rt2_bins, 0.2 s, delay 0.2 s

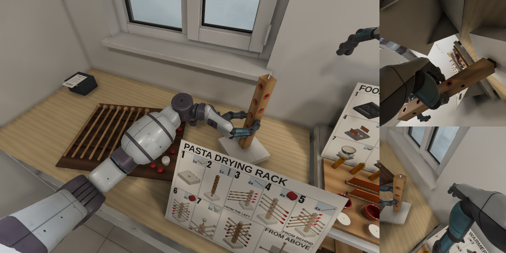R 713 -290 421, 1 0 -100, 93 38 1, 119, tips 21 -44 130, 30 160 131, 6 160 132. L 702 -55 202, 55 -84 1, 84 55 -1, 28, tips 22 -34 152, 33 -82 154, 9 -82 154. Base. Head 17 48. Camera 190 22 686, 64 19 -74, 29 -96 0

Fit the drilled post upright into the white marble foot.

0 128 128 128 128 128 128 0 128 128 128 128 128 128 128 128 128 128 128 125 128 128 128 228 128 128 128 128 128 128 128 128 128 128 128 128 128 128
